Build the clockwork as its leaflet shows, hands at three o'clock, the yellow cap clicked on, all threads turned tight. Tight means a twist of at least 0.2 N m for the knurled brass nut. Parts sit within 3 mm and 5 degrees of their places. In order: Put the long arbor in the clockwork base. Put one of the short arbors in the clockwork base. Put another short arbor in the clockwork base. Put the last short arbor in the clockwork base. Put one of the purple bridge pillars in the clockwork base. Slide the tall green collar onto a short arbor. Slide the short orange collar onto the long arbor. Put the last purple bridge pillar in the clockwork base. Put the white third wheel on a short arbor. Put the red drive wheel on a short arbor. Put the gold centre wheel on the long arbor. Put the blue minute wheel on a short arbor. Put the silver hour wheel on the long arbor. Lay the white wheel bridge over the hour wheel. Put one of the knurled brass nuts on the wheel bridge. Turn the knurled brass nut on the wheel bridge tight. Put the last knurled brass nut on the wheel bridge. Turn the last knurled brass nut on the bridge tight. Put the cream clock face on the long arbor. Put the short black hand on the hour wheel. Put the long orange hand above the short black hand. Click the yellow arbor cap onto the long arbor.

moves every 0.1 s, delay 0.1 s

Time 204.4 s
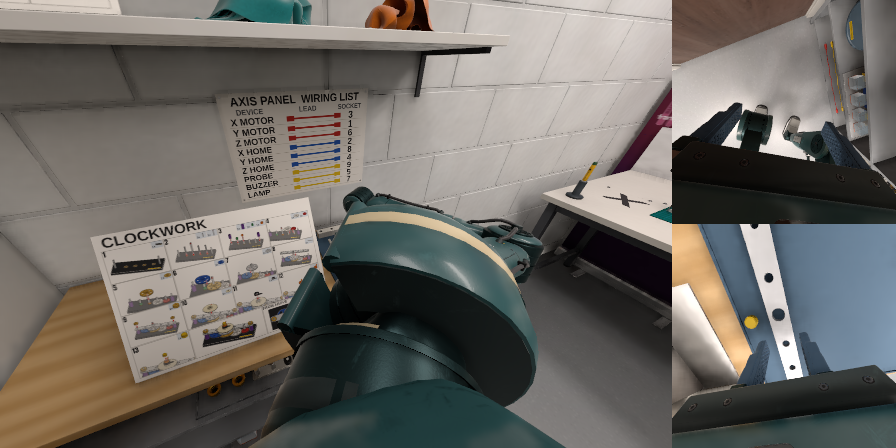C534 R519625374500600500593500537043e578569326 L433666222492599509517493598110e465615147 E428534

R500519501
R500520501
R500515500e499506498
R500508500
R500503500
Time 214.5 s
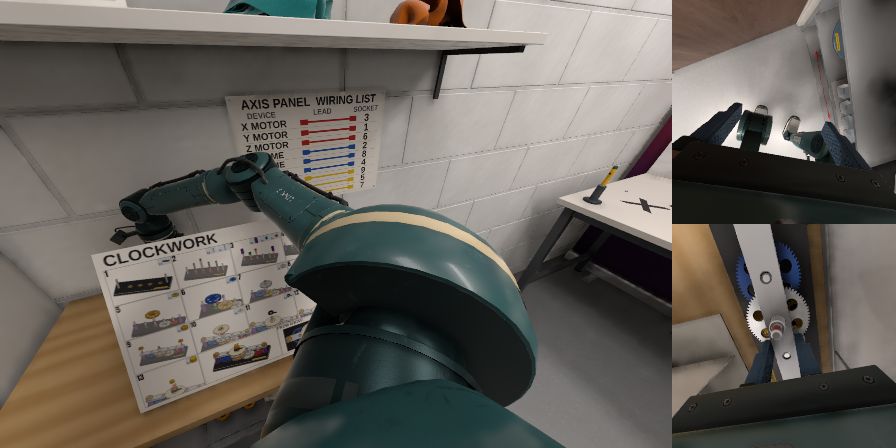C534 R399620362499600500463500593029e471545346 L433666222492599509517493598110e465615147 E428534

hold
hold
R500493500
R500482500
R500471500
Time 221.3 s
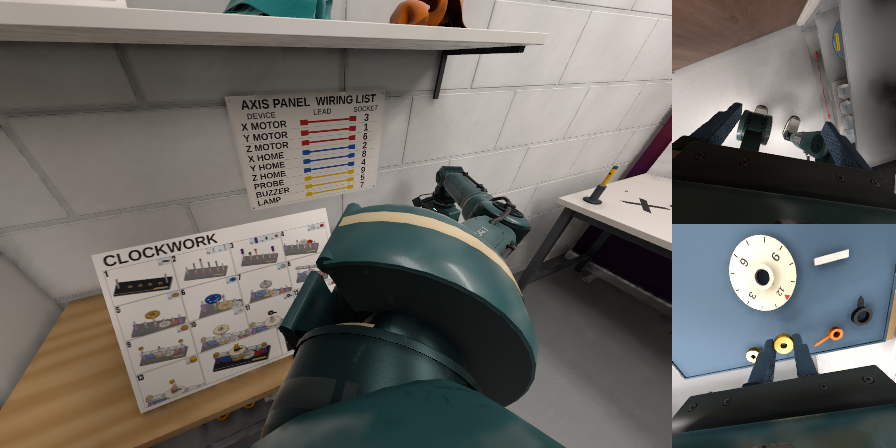C534 R585623408499600501463499593024e574562334 L433666222492599509517493598110e465615147 E428534

R446486495e503505495
R445487495
R444487495
R443487495
R444487495
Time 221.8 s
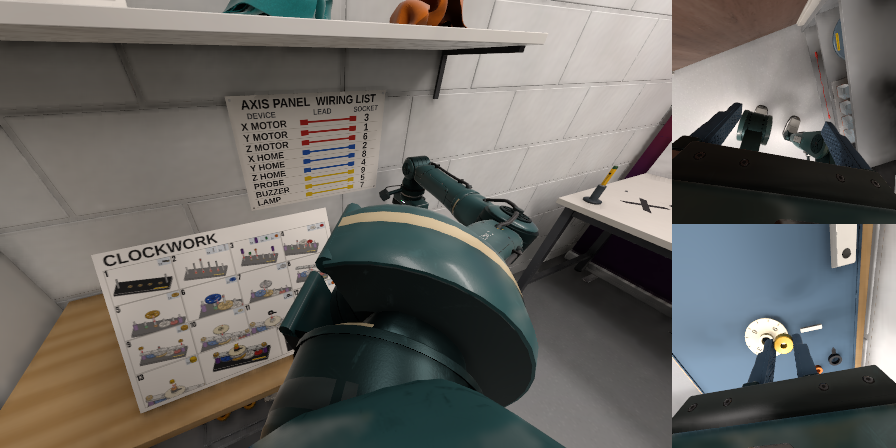C534 R558615406499600501463499593024e576563332 L433666222492599509517493598110e465615147 E428534

R445487494e489500513
R445487494e486501515
R444487495
R444487495
R446487494
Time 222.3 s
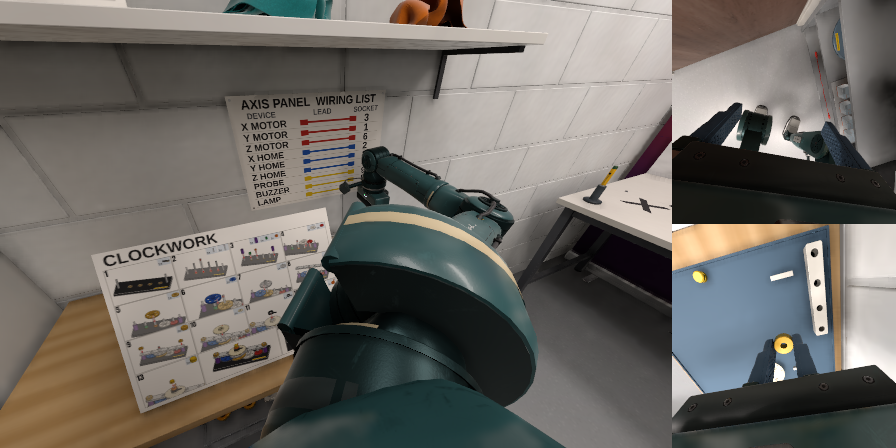C534 R529608403499600501463499593024e570562338 L433666222492599509517493598110e465615147 E428534

R445487492
R445486491e476492520
R445487490e474490520
R445487489e473488519
R446488487
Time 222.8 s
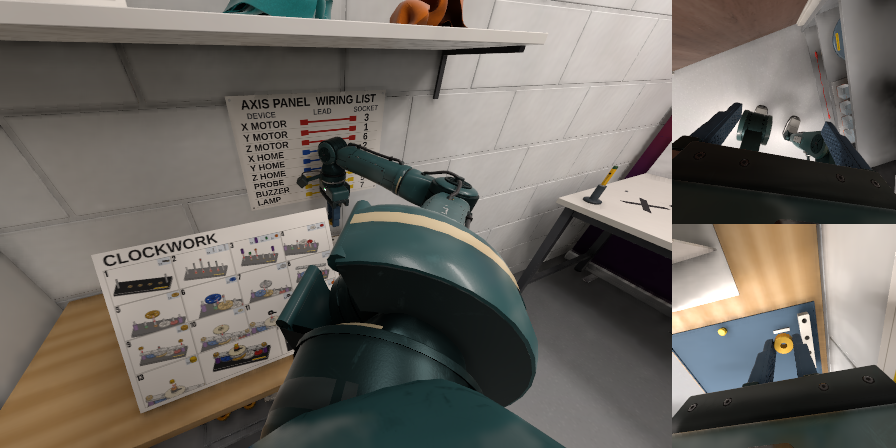C534 R500601399499600501463499593024e559557349 L433666222492599509517493598110e465615147 E428534

R446488486
R446491485
R447493484
R447496482
R447499480
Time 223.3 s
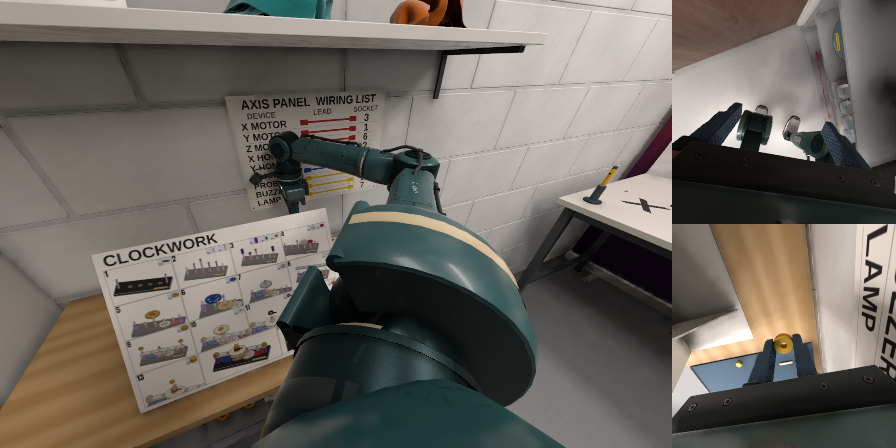C534 R472597391499600500463499593024e542547358 L433666222492599509517493598110e465615147 E428534

R447503479
R448506479
R448508479e453484503
R448510479e451486500
R449512480e452488496
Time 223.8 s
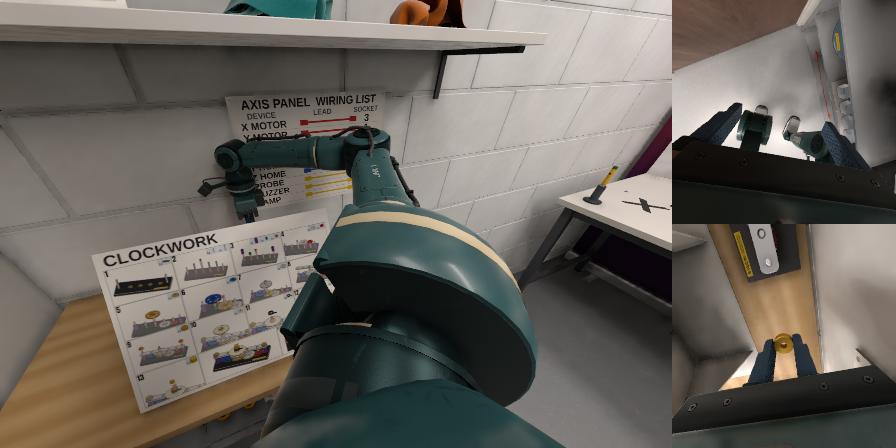C534 R445599380500600500463500593024e520538362 L433666222492599509517493598110e465615147 E428534

R452516480
R460520484
R471523488
R484521494
R494515498
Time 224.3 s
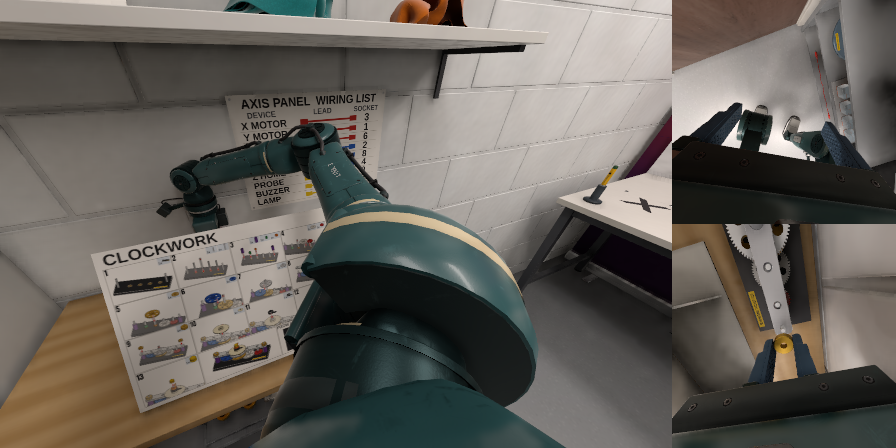C534 R424609372500600500463500593024e497536359 L433666222492599509517493598110e465615147 E428534

R500508500
hold
hold
hold
R501502501
R501504501
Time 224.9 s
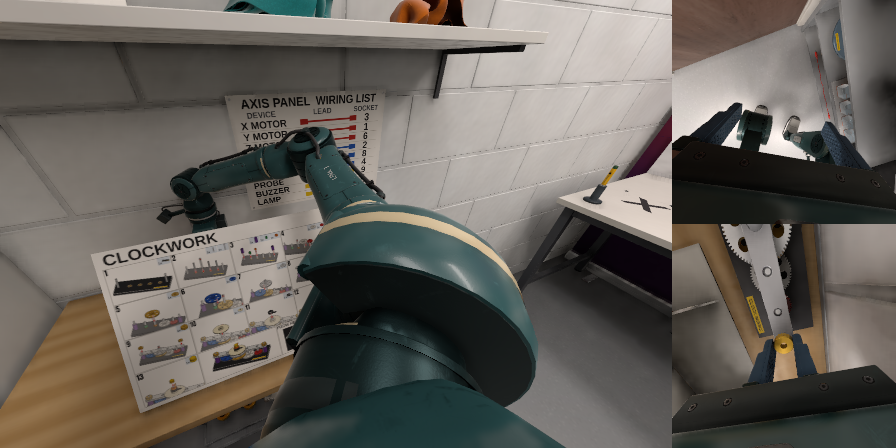C534 R423612371499600500463499593024e495537358 L433666222492599509517493598110e465615147 E428534

R500506500
R500507500
R500506500
R500505500
R500504500
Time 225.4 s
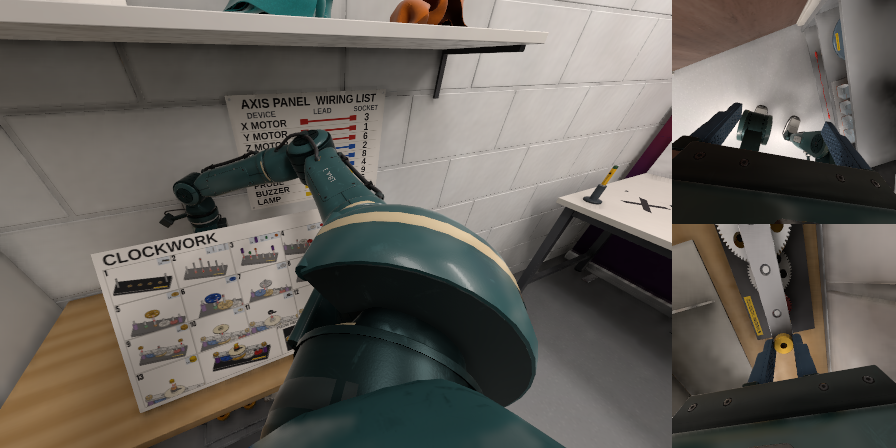C534 R424615372499600500463500593024e495539358 L433666222492599509517493598110e465615147 E428534

R500505500
hold
hold
R500502500500522499500
R500502500500545500500e497496499
